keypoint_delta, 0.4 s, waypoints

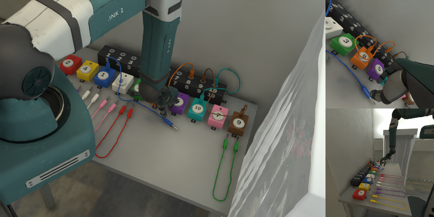R 96 862 755, 10 100 -1, 53 -4 85, 11, tips 15 28 124, 15 65 125, 7 44 75. Base. Camera 1653, 7 75 66, 100 -9 0

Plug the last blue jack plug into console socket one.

R506559499498500498504499505t500500500i500500500m499500500 B500500500
